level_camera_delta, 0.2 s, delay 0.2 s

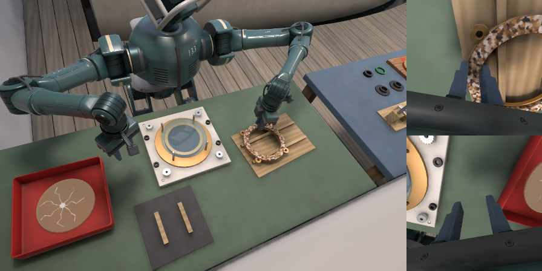R -168 658 344, -1 100 0, -60 0 -80, 36. L 320 763 555, 1 100 0, 14 0 -99, 18. Base. Camera 1652, 10 84 53, 99 -11 0

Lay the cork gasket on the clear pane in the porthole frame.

R501500499500490500499 L500497499500500500493
